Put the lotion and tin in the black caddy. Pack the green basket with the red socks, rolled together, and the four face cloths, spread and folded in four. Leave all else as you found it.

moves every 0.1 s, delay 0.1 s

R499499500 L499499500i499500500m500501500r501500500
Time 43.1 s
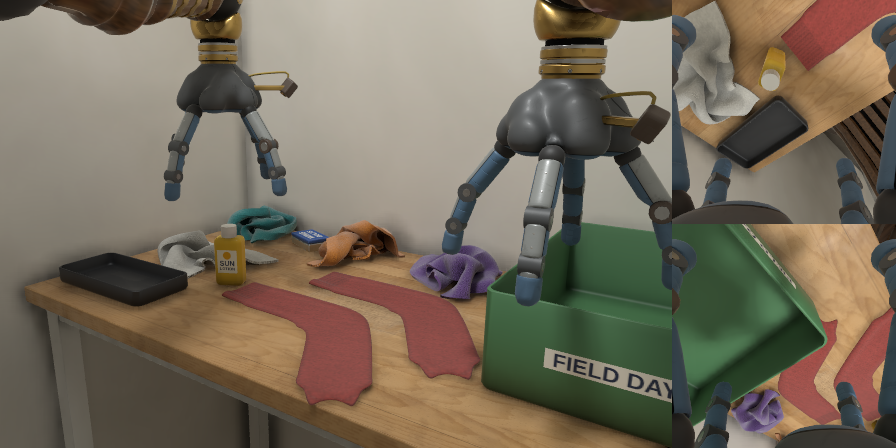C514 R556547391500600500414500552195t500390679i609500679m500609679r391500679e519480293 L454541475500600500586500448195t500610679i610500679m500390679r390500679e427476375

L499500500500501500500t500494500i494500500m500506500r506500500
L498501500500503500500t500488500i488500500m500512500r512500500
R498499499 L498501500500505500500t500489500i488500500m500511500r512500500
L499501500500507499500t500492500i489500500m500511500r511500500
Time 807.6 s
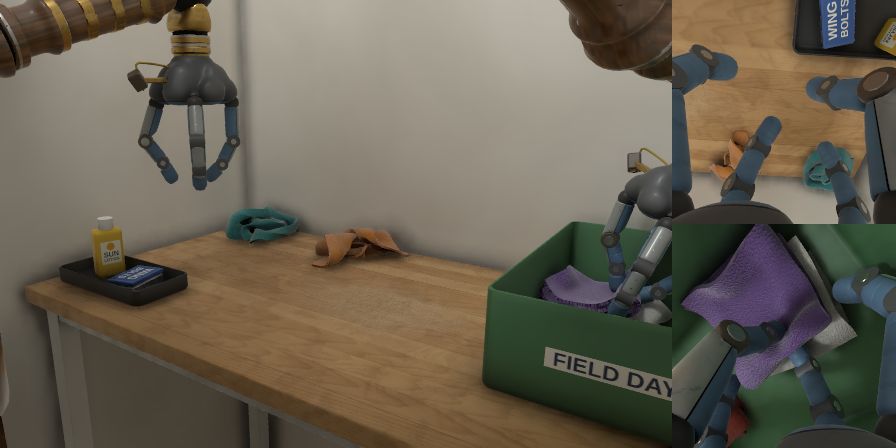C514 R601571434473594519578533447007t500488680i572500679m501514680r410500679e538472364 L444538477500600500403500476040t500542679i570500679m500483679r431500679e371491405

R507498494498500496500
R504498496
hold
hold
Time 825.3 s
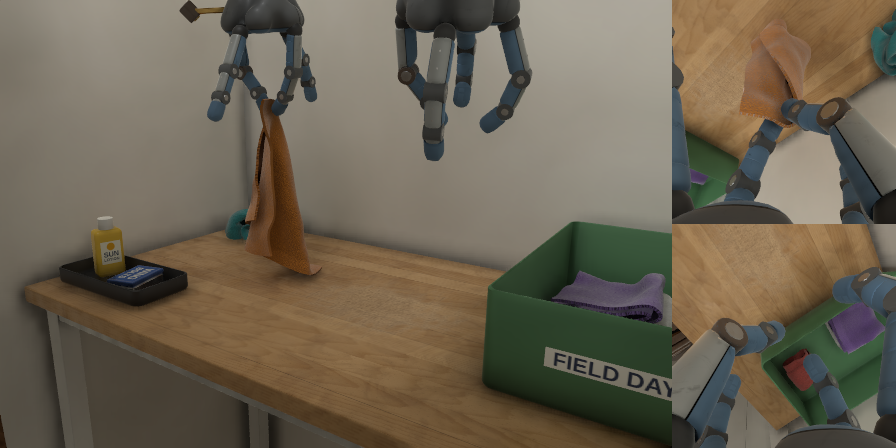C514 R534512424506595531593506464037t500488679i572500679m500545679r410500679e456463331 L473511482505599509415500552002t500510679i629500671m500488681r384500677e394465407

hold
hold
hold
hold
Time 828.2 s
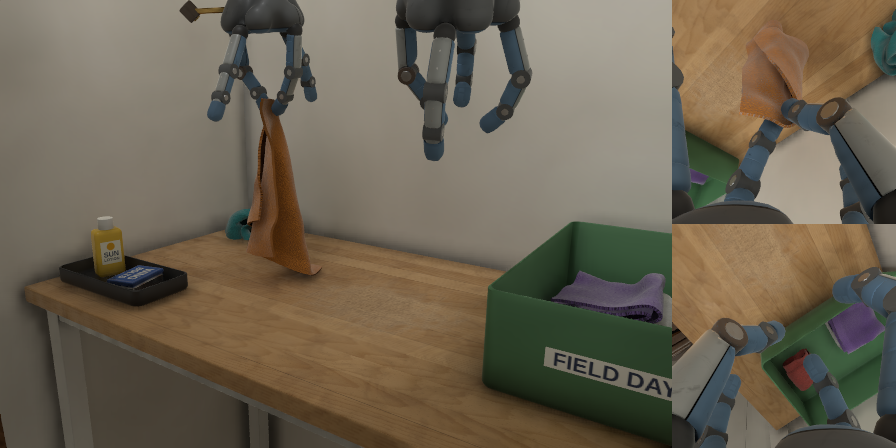C514 R534512424506595531593506464037t500488679i572500679m500545679r410500679e456463331 L473511482505599509415500552002t500510679i629500671m500488681r384500677e394465407

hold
Rt500495500i497500500m500496501r509500501
hold
Rt500495500i498500500r509500501
Rt500495500m500496501r509500500
Rt500495499m500496500r509500500
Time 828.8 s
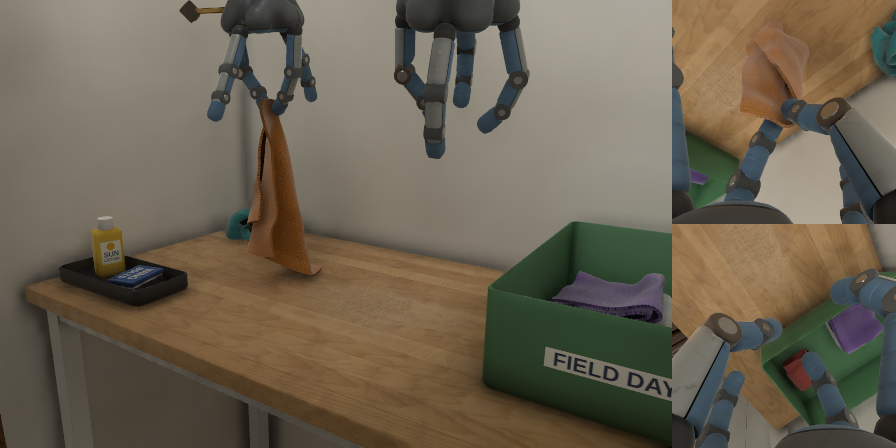C514 R534512424506595531593506464039t500483679i570500679m500541680r418500680e456463331 L473511482505599509415500552002t500510679i629500671m500488681r384500677e394465407

Rt500495500m500495500r509500500
Rt500495499m500494499r509500500
Rt500494500m500494499
Rt500494501m500494499r505500499
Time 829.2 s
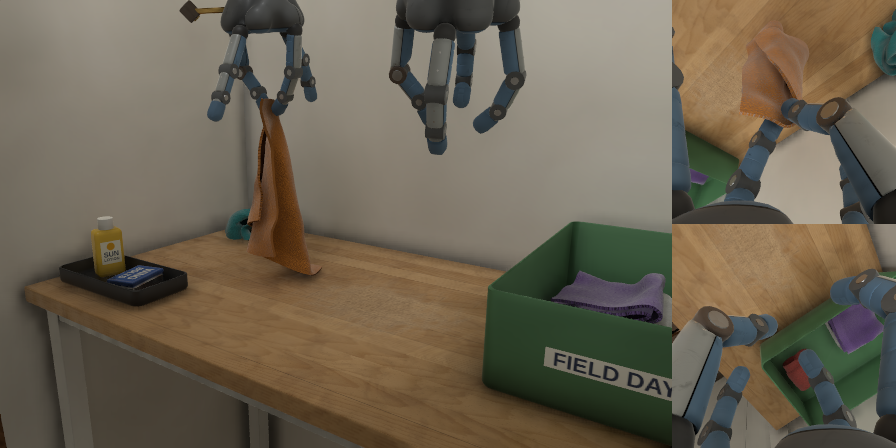C514 R534512424506595531593506464040t500476678i570500679m500536680r429500680e456463331 L473511482505599509415500552002t500510679i629500671m500488681r384500677e394465407

Rt500496501r503500499
Rr503500499
hold
hold
Re504501497
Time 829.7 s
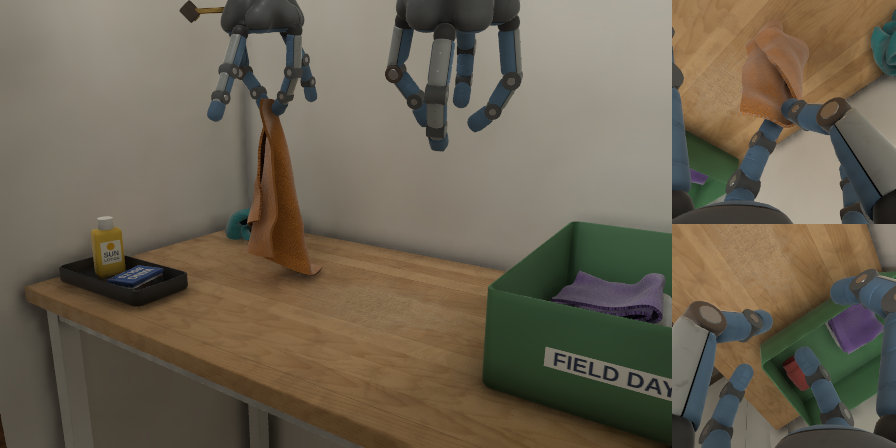C514 R534512424506595531593506464040t500471679i570500679m500530679r435500679e456463331 L473511482505599509415500552002t500510679i629500671m500488681r384500677e394465407

Re507502495
Re508502494
Re508501494
Re508501494
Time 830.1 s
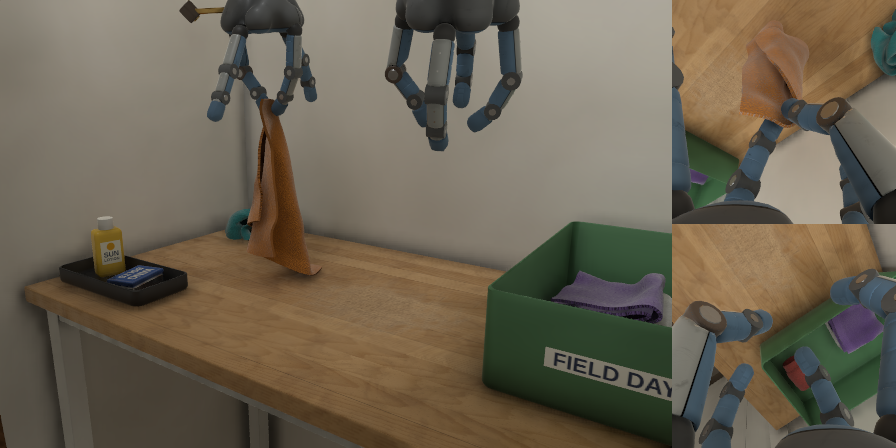C514 R534512424506595530593506464040t500471679i570500679m500530679r435500679e458463329 L473511482505599509415500552002t500510679i629500671m500488681r384500677e394465407

Re508501494
Re508501495
Re508501495
R498500500501499500500
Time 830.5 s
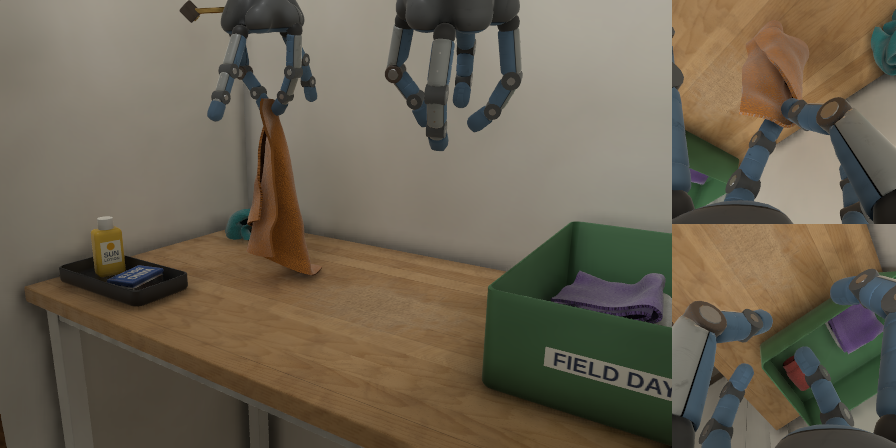C514 R534512424506595531593506464040t500471679i570500679m500530679r435500679e461464326 L473511482505599509415500552002t500510679i629500671m500488681r384500677e394465407

R496503502502497500500e505501494
R493506503503494500500e504500493 L499498499
R491508505505491500500
R490511506506490501500 L499497500
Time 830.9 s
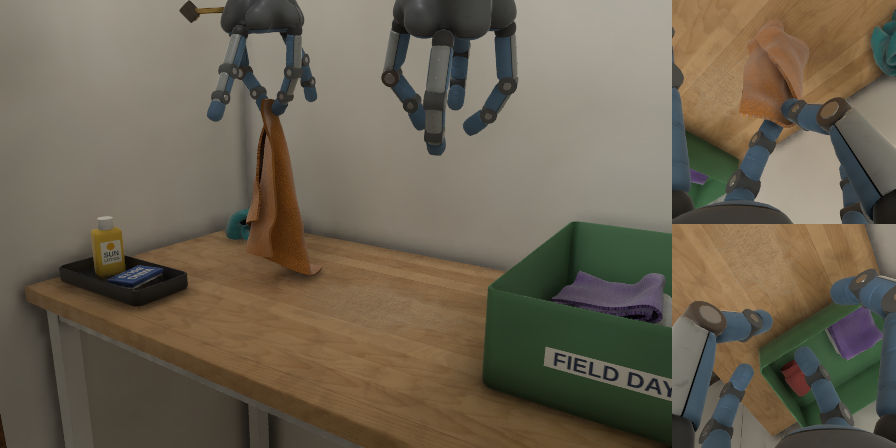C514 R533514426504594533595507469040t500471679i570500679m500530679r435500679e463464323 L473511482505599509415500552002t500510679i629500671m500488681r384500677e394465407

R488513507506489501500
R487513508507488501500 L499498499
R487514508507487501500 L499497499
R487514508507487501500
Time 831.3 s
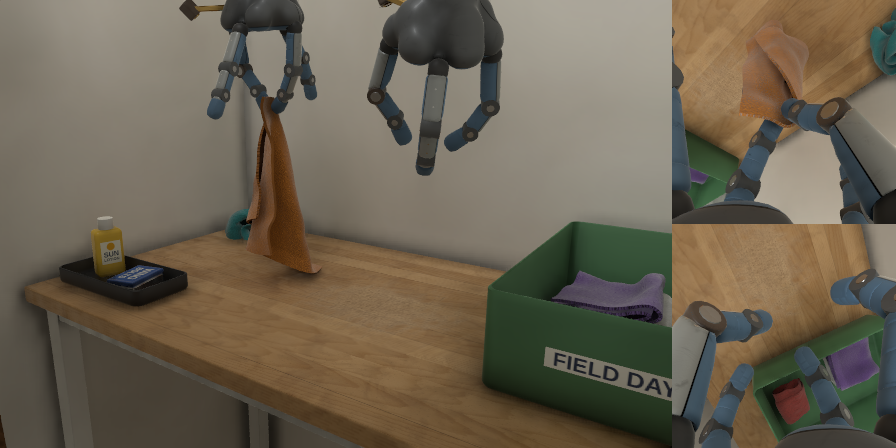C514 R528519429498591541598510484040t500471679i570500679m500530679r435500679e462463321 L473510482505599509415500552002t500510679i629500671m500488681r384500677e394465407

R487513509508487501500 L499497500
R487513508507487501500
R487514508507488500500 L499497499
R487514509507488500500 L499497499501500499500
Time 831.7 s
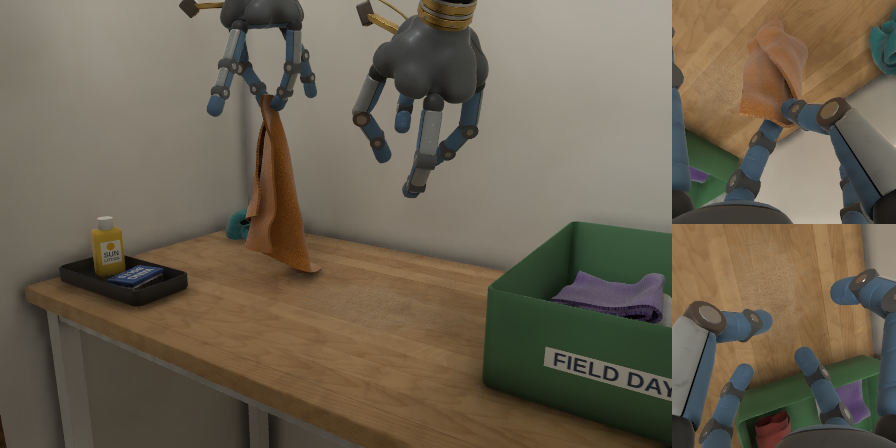C514 R522526434486586549599512509040t500471679i570500679m500530679r435500679e463463321 L473509482505599509415500552002t500510679i629500671m500488681r384500677e395465408

R487513509507488501500
R487513509508488502500 L499498499
R486514509509489502500 L499498499
R485514510509490503500 L499498499
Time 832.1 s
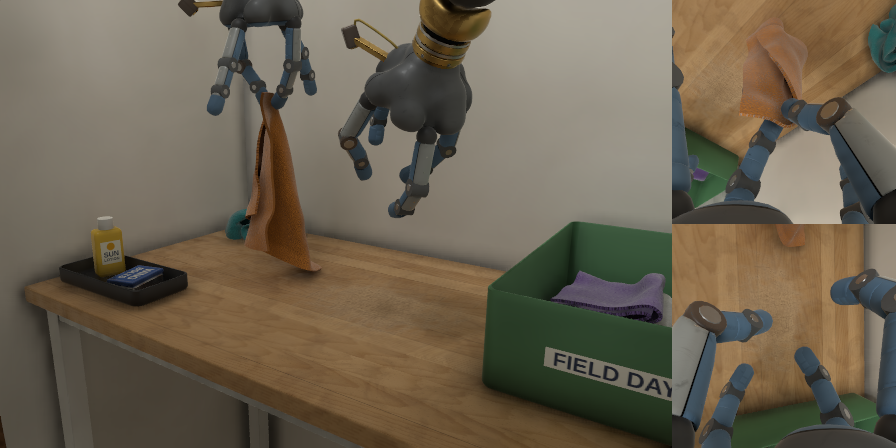C514 R516532439474579555595511528040t500471679i570500679m500530679r435500679e465464322 L473508482506599510415500552002t500510679i629500671m500488681r384500677e394465407

R485514510510491504500 L499497499
R484514510511491504500
R484514510511491504500 L499498500
R484514511510491505500 L499497500
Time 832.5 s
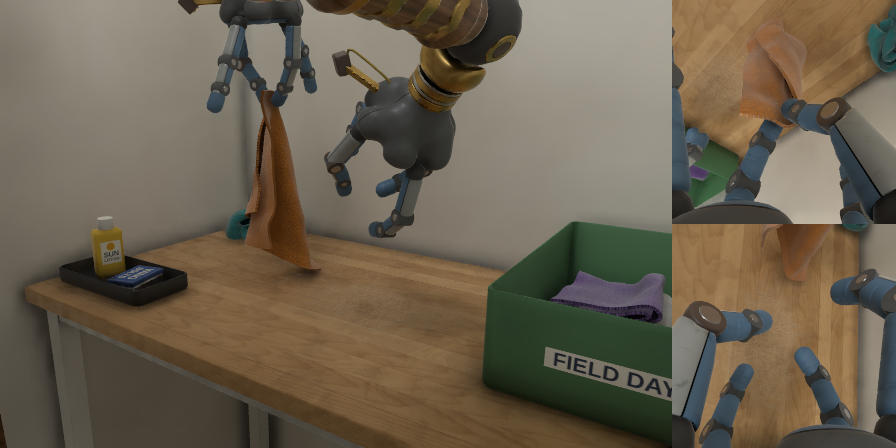C514 R508539444462569562589510544040t500471679i570500679m500530679r435500679e469465325 L473508482506599510415500552002t500510679i629500671m500488681r384500677e394465407

R484515511510491505500
R484515511511492505500 L499498499
R484514511511492505500 L499497499
R484514511510491504500
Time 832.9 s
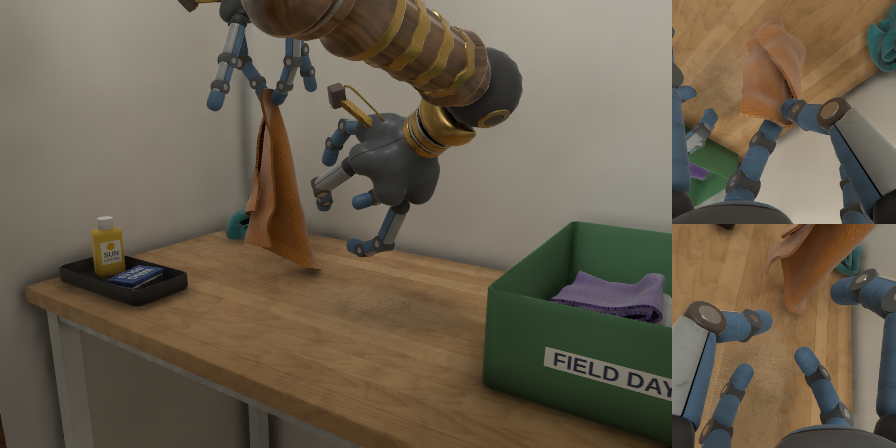C514 R501545449448555566581508557040t500471679i570500679m500530679r435500679e475466331 L473507482506599510415500552002t500510679i629500671m500488681r384500677e395465407

R484514511510491504500 L499497499
R484514510510492504500 L499497499501499500500
R486513509509493504500
R488510508507494503500 L498498499
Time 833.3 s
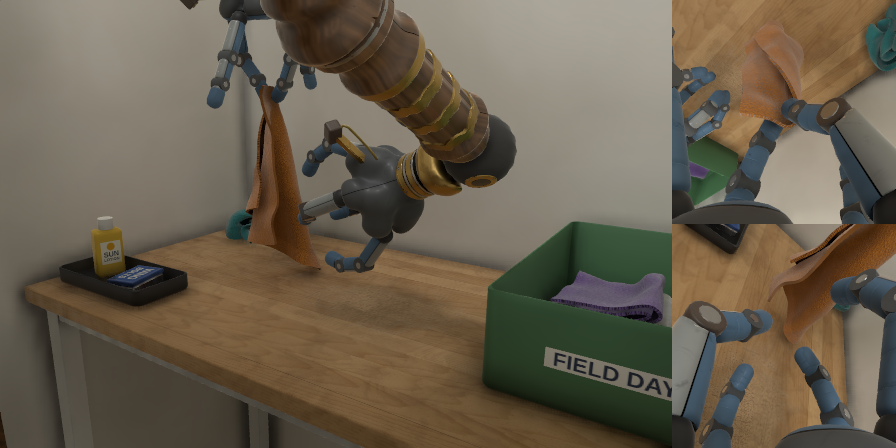C514 R494551455436540566573503569040t500471679i570500679m500530679r435500679e484466341 L473506483506599511414500552002t500510679i629500671m500488681r384500677e395465407

R491507506505495502500
R494504503504497501500
R497501501
L499499499
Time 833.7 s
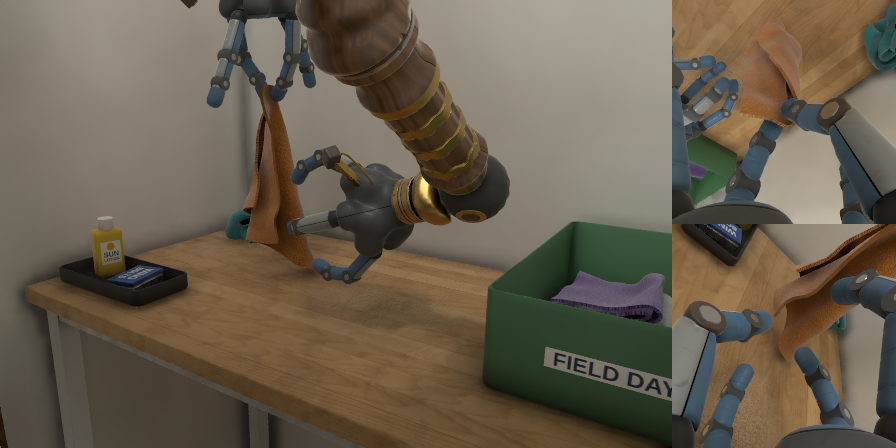C514 R490555458430531564567499574040t500471679i570500679m500530679r435500679e491465349 L473505483506599511414500551002t500510679i629500671m500488681r384500677e394465407

hold
hold
hold
hold
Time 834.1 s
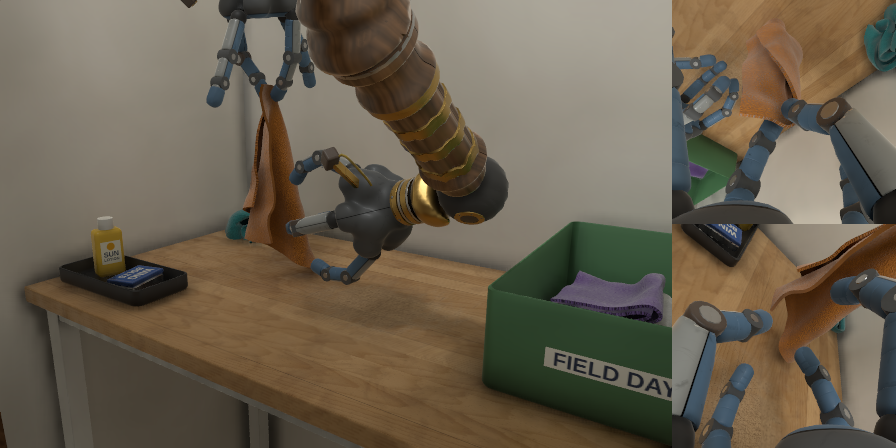C514 R489555458430531564567499574040t500471679i570500679m500530679r435500679e491465349 L473505482506599511414500551002t500510679i629500671m500488681r384500677e394465407

hold
hold
hold
hold
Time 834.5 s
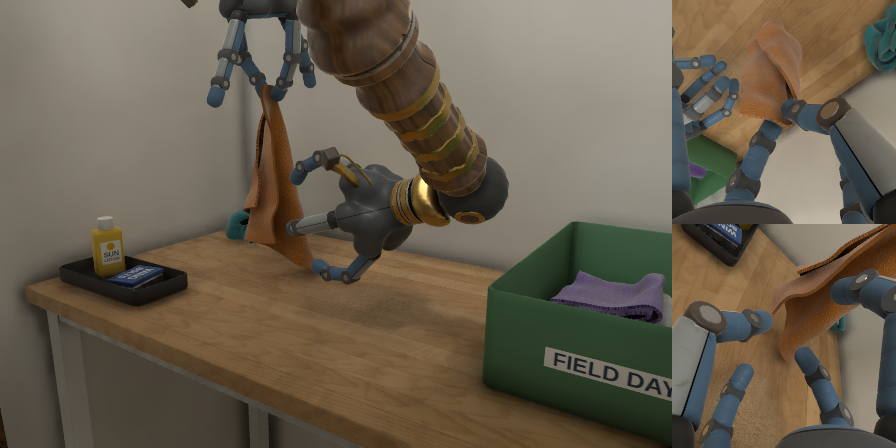C514 R490555458430531564567499574040t500471679i570500679m500530679r435500679e491465349 L473505483506599511414500551002t500510679i629500671m500488681r384500677e394465407

hold
hold
hold
hold
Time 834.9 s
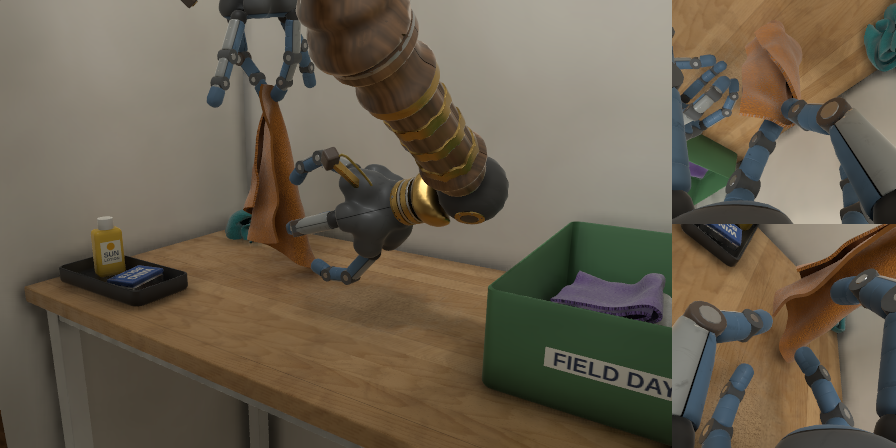C514 R490555458430531564567499574040t500471679i570500679m500530679r435500679e491465349 L473505483506599511414500551002t500510679i629500671m500488681r384500677e394465407

hold
hold
hold
hold
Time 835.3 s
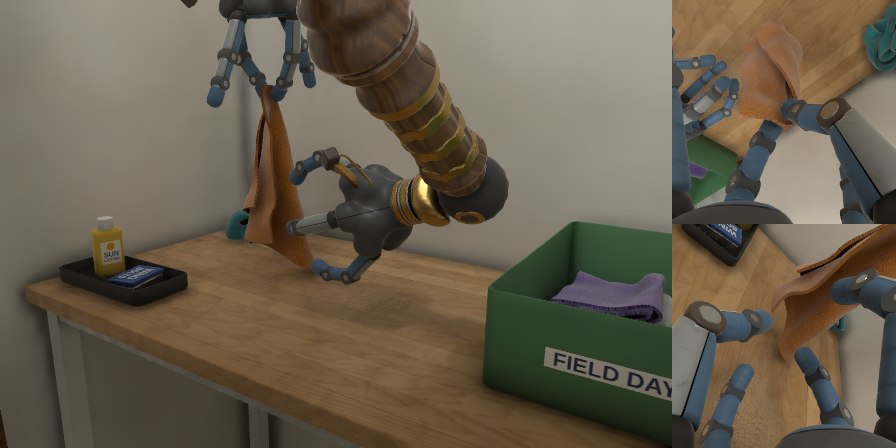C514 R490555458430531564567499574040t500471679i570500679m500530679r435500679e491465349 L473505483506599511414500551002t500510679i629500671m500488681r384500677e394465407

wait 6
R497500501500500501500
R494501503501500502500
R492502506502500502500
R491503508503500503500
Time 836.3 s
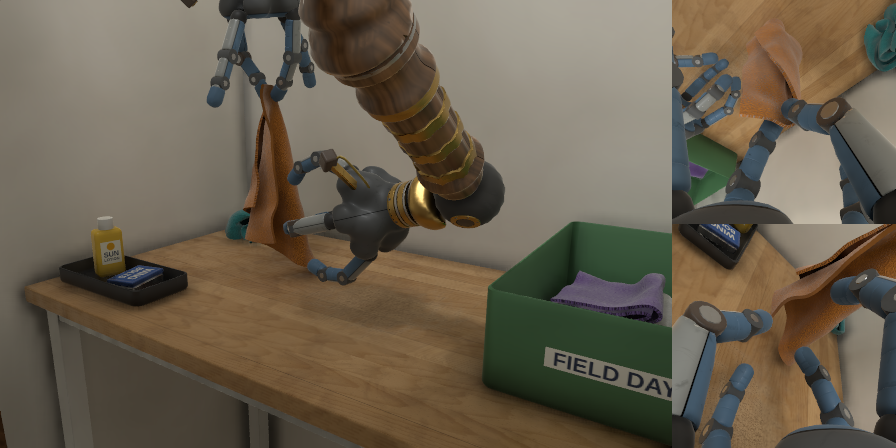C514 R488555459429529564567500574040t500471679i570500679m500530679r435500679e492465351 L473505482506599511414500551002t500510679i629500671m500488681r384500677e394465407

R489503509503500503500
R488503510504500503500
R487503509504500504500
R487503509503500504500
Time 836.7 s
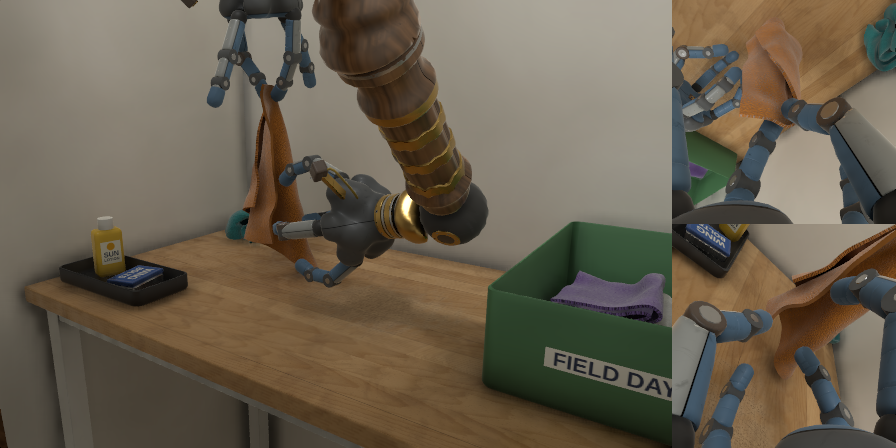C514 R483557464428521566567499574040t500471679i570500679m500530679r435500679e497463358 L473505483506599511414499551002t500510679i629500671m500488681r384500677e394465407

R488503510502500503500
R488503510502499502500
R488502509e518479549
R490499508e509485533
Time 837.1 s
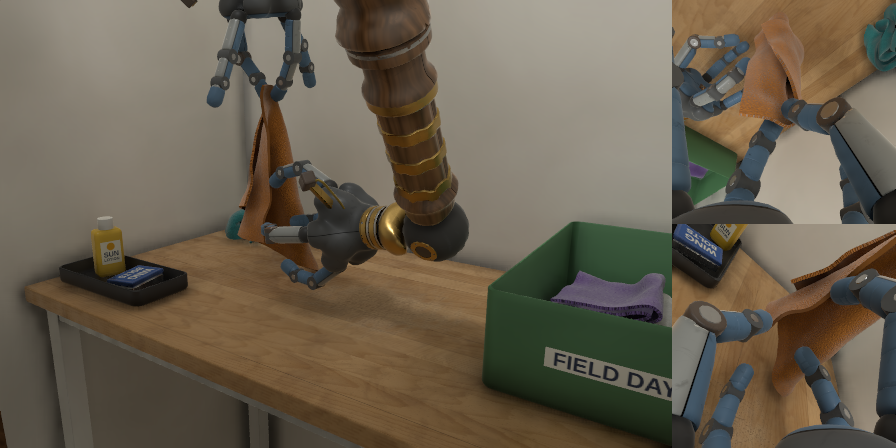C514 R478558468427515566567499574040t500471679i570500679m500530679r435500679e504457375 L473505482506599511414499551002t500510679i629500671m500488681r384500677e394465407

R494499503e504491516
Re502496506
Re500498501
Re500499500
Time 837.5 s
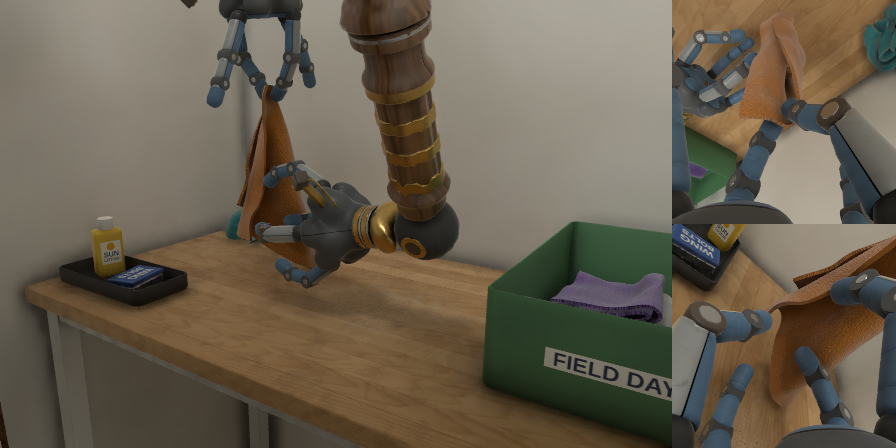C514 R476559470427516566567500574040t500471679i570500679m500530679r435500679e506453384 L473505483506599511414500551002t500510679i629500671m500488681r384500677e394465407

Re500499499
Re500499499
Re499499499
Re499499499
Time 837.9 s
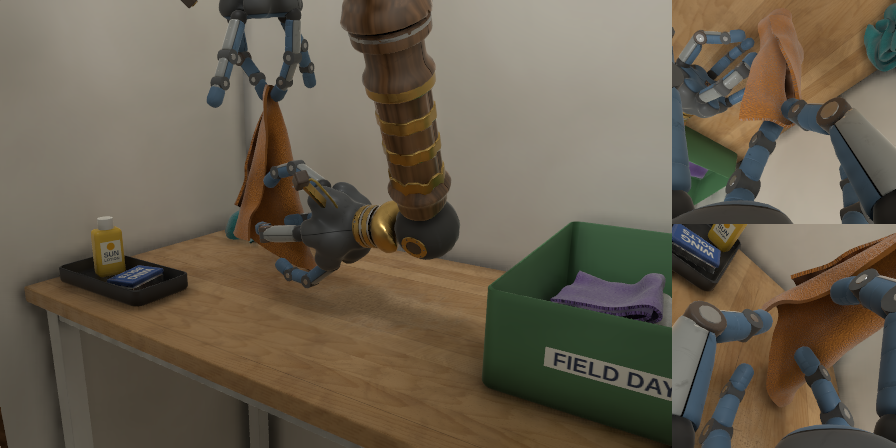C514 R476559470427516566567500574040t500471679i570500679m500530679r435500679e507453384 L473505483506599511414500551002t500510679i629500671m500488681r384500677e394465407

Re499499499
Re500499499
Re500499500
Re500499500
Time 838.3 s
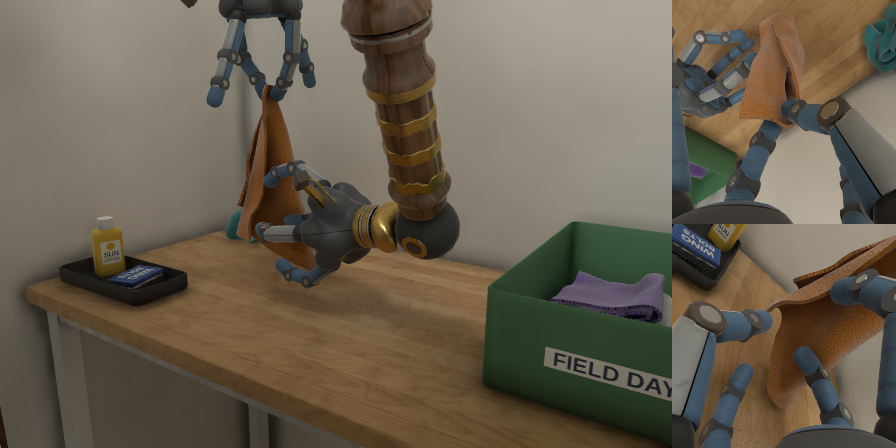C514 R476559470426516566567500574040t500471679i570500679m500530679r435500679e506453384 L473505483506599511414500551002t500510679i629500671m500488681r384500677e394465407

hold
hold
hold
hold
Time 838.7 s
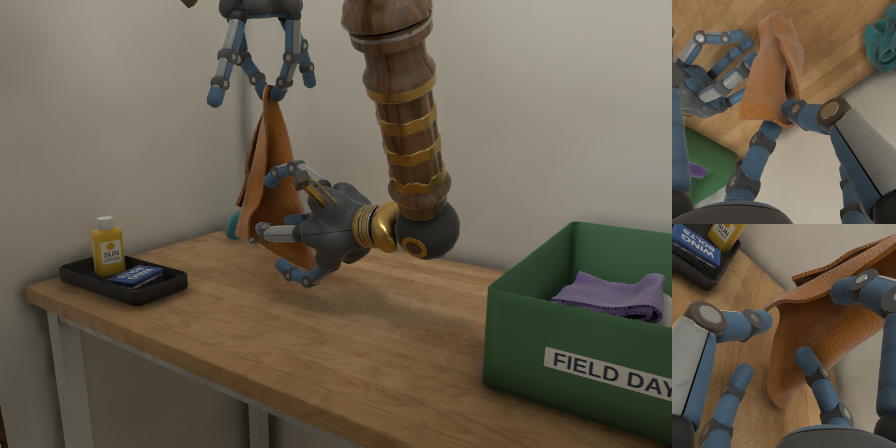C514 R476559470426516566567500574040t500471679i570500679m500530679r435500679e507453384 L473505483506599511414500551002t500510679i629500671m500488681r384500677e394465407

R499499498
R499500498499500500500
R498500497498500500500e497503494
R498501497497500500500e496506490
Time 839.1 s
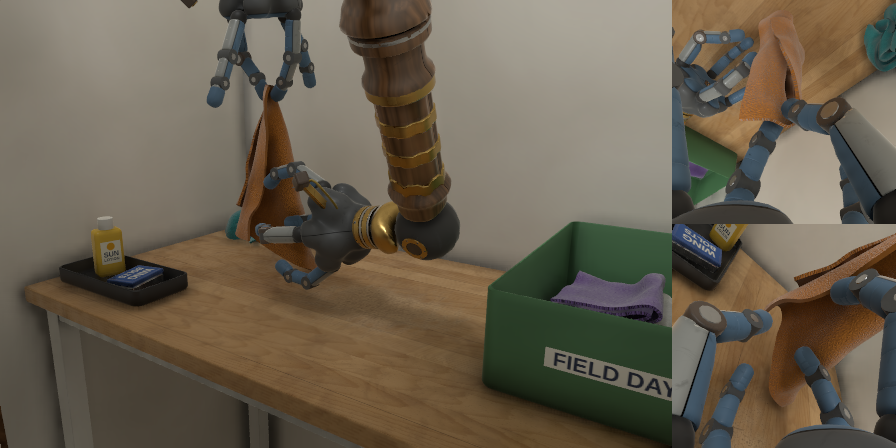C514 R476559470426516566567500575040t500471679i570500679m500530679r435500679e506454383 L473505483506599511414500551002t500510679i629500671m500488681r384500677e394465407

R498503496497500500500e494508486
R499502496497501501500e493508485
R499502495496501501500e492508483
R499502495495501500500e491508481
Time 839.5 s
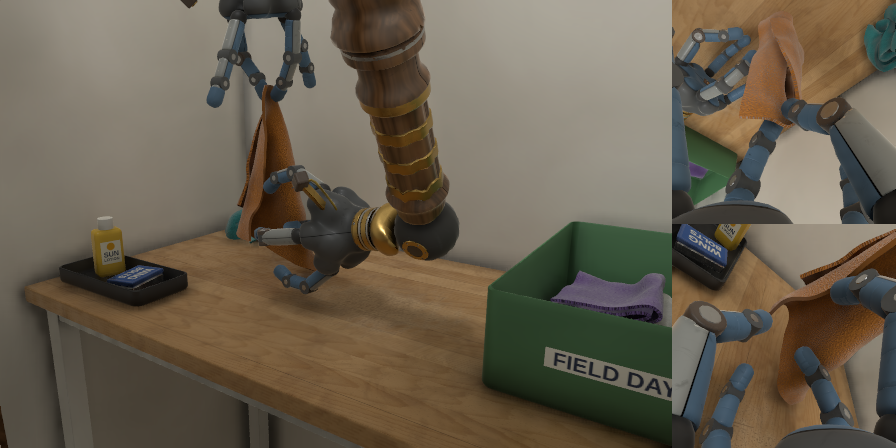C514 R476561469427519565567505574040t500471679i570500679m500530679r435500679e503457376 L473505483506599511414500551002t500510679i629500671m500488681r384500677e394465407

R499502495495502500500e490508479
R499501495495502500500
R500499495495503500500
R501497494495504500500
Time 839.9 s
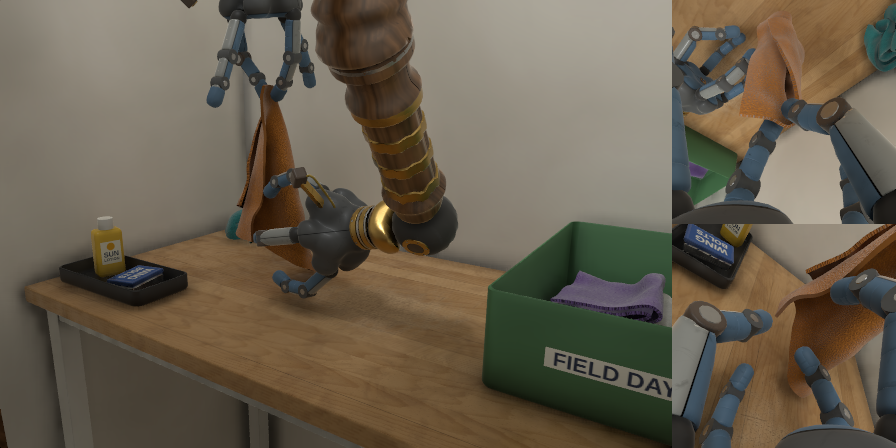C514 R476562467428524565569511572040t500471679i570500679m500530679r435500679e498461366 L473505483506599511414500551002t500510679i629500671m500488681r384500677e394465407

R501496494495504500500
R501495494495504500500
R502494494495505500500
R503492495496505499500
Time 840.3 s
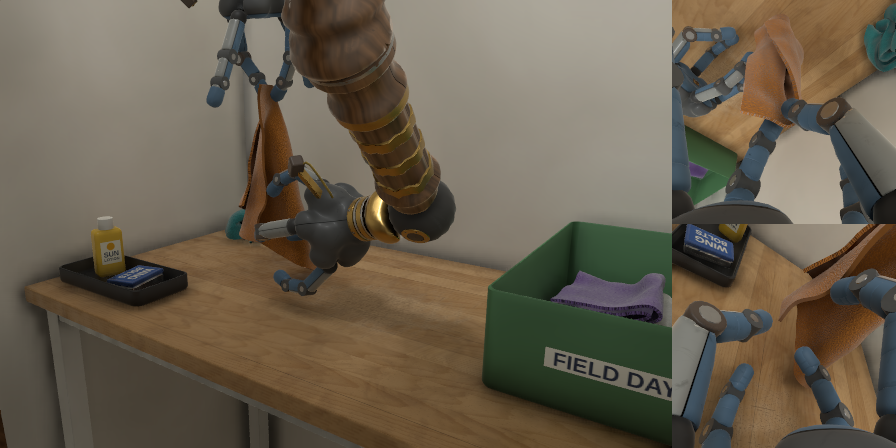C514 R477561464432530567573517566040t500471679i570500679m500530679r435500679e492465354 L473505483506599511414500551002t500510679i629500671m500488681r384500677e395465407

R502490495497505500500
R502490495497505500500
R503490495497505500500
R503490496498504500500
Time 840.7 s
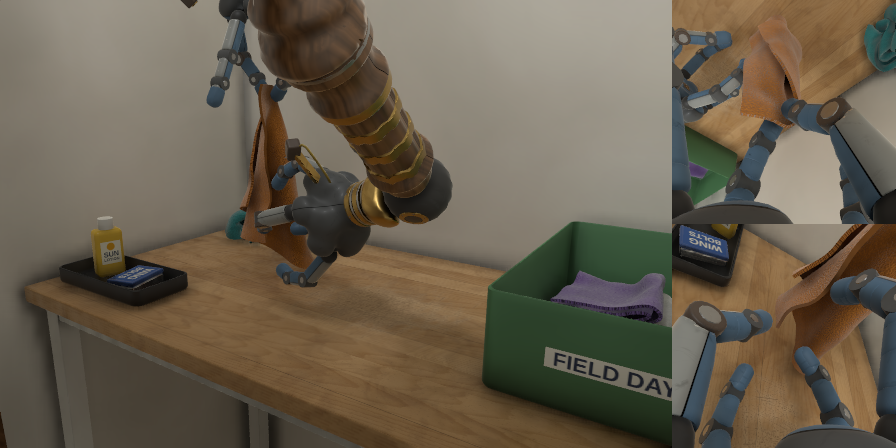C514 R479557463437535570578520560040t500471679i570500679m500530679r435500679e485466344 L473505483506599511414500551002t500510679i629500671m500488681r384500677e395465407

R502491496498504500500
R501492497498503500500
R501494498499502500500
R501496498500502500500
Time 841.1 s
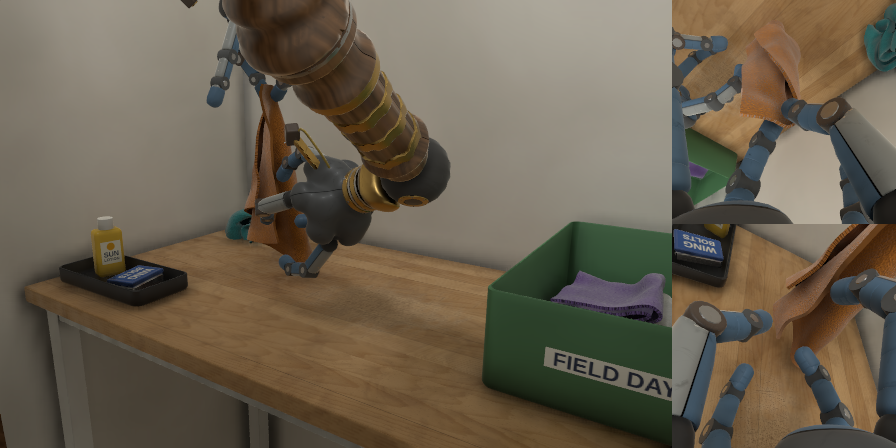C514 R480554461441538571581522555040t500471679i570500679m500530679r435500679e480467337 L473505483506599511414500551002t500510679i629500671m500488681r384500677e395465407

R500498499
hold
hold
hold
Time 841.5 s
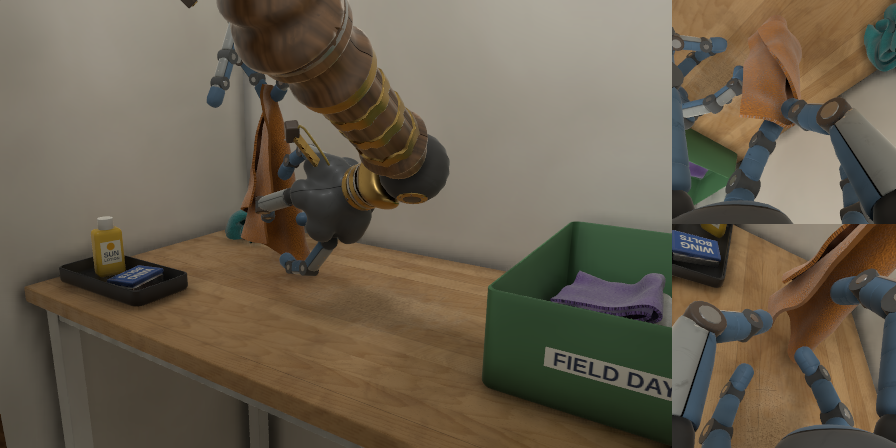C514 R480553461442538572581522554040t500471679i570500679m500530679r435500679e479466336 L473505483506599511414500551002t500510679i629500671m500488681r384500677e395465407

hold
hold
hold
hold
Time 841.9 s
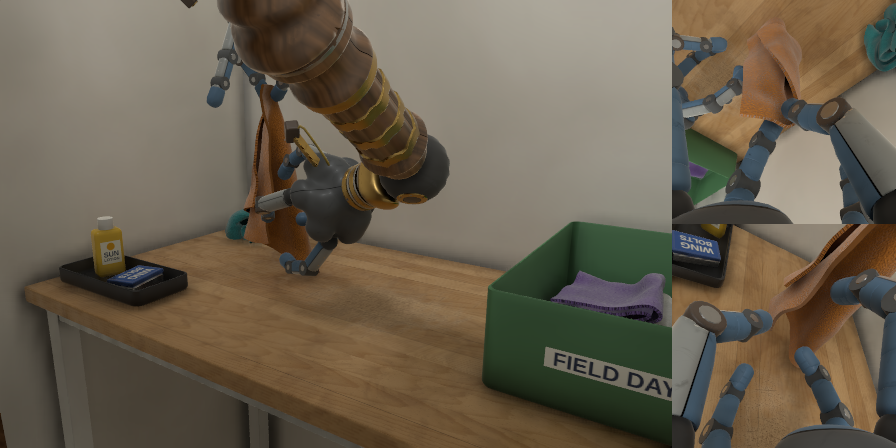C514 R480553461442538572581522554040t500471679i570500679m500530679r435500679e479466336 L473505483506599511414500551002t500510679i629500671m501488681r384500677e395465407

hold
hold
hold
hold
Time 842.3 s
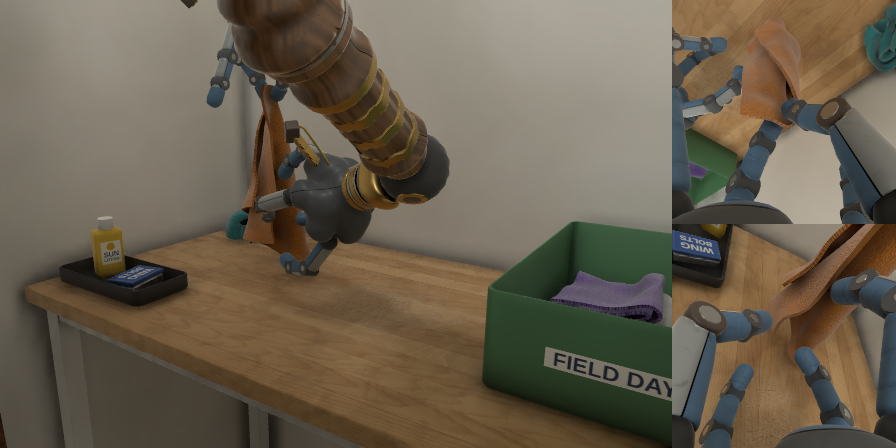C514 R480553461442538572581522554040t500471679i570500679m500530679r435500679e479466336 L473505483506599511414500551002t500510679i629500671m501488681r384500677e395465407

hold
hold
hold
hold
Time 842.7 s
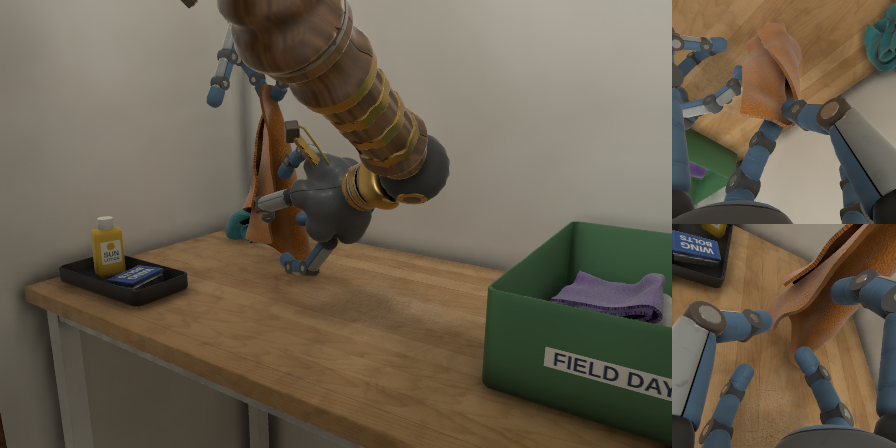C514 R480553461442538572581522554040t500471679i570500679m500530679r435500679e479466336 L473505483506599511414500551002t500510679i629500671m501488681r384500677e395465407

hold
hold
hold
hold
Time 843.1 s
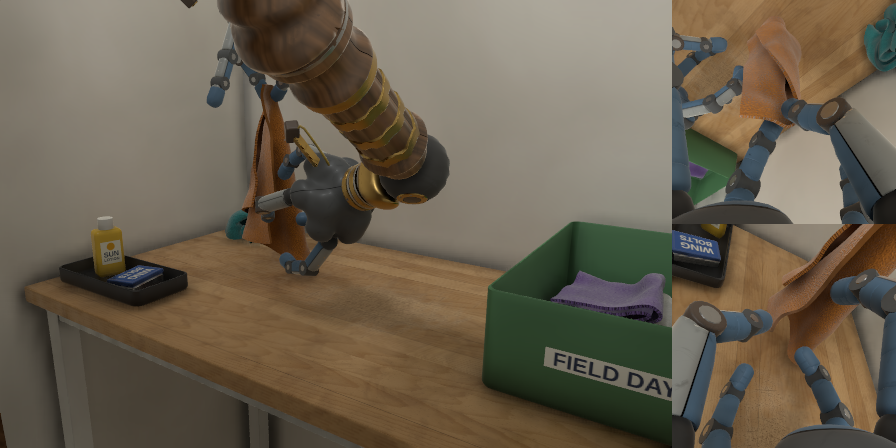C514 R480553461442538572581522554040t500471679i570500679m500530679r435500679e479466336 L473505483506599511414500551002t500510679i629500671m501488681r384500677e395465407

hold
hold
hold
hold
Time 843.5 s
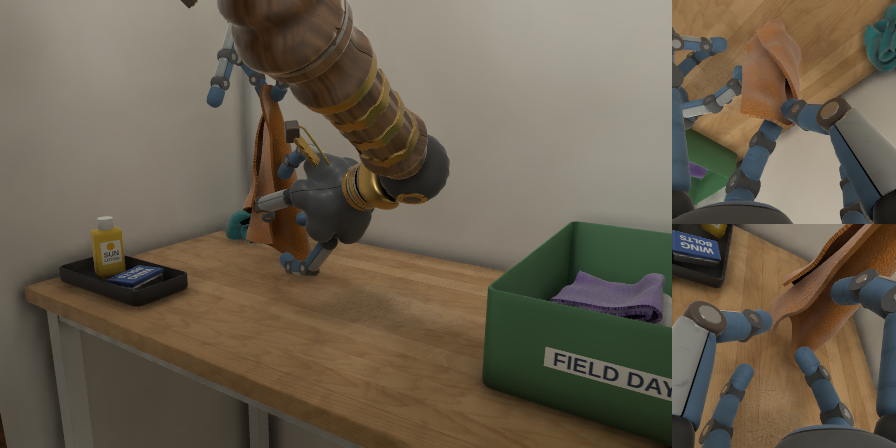C514 R480553461442538572581522554040t500471679i570500679m500530679r435500679e479466336 L473505483506599511414500551002t500510679i629500671m501488681r384500677e395465407

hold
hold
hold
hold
R498501501500499500500
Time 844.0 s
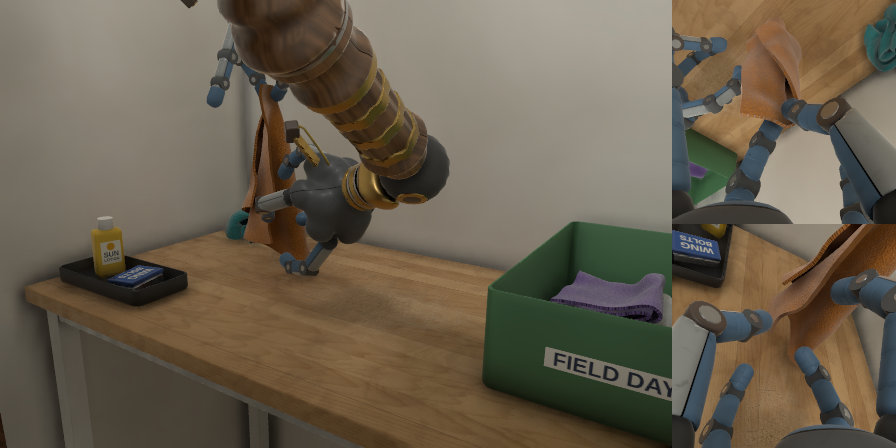C514 R480553461442538572581522554040t500471679i570500679m500530679r435500679e479466336 L473505483506599511414500551002t500510679i629500671m500488681r384500677e395465407

R497502503500498500500
R496503506500497500500
R494505507501497500500
R494505509501497499500
